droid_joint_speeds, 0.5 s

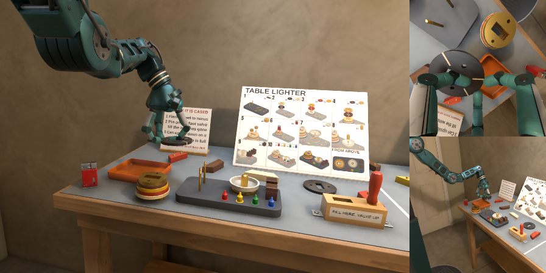R joints 10 34 65 -38 -95 -97, 546 -147 113, 0 4 -100, 13 99 4, 25, tips 0 -23 135, 17 10 136, -17 10 136. Torso joints 832. Base. Camera -139 -226 300, 97 -5 -24, -4 -100 4

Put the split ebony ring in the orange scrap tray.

[-0.11, 0.18, -0.30, 0.05, 0.10, 0.07, 0.93, 0.000, 0.000, 0.000, 0.000, -0.002, -0.002, 0.000, 0.000, 0.000, 0.000, 0.000, 0.000, 0.000]
